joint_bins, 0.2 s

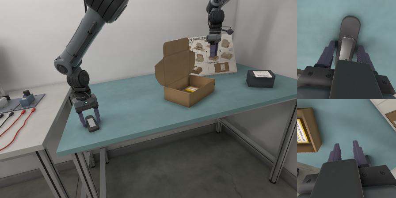R joints 52 65 -98 122 -59 -35 129, 261 -288 182, 0 0 -100, 17 -99 0, 32. L joints 35 36 -48 28 -52 -19 45, 440 493 16, 0 0 -100, -24 -97 0, 56. Torso joints 657. Base. Camera -236 703 408, 69 -58 -43, -68 -73 -10

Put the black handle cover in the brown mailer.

128 128 128 128 128 128 128 87 128 128 128 128 128 128 128 145 128 128 128 128
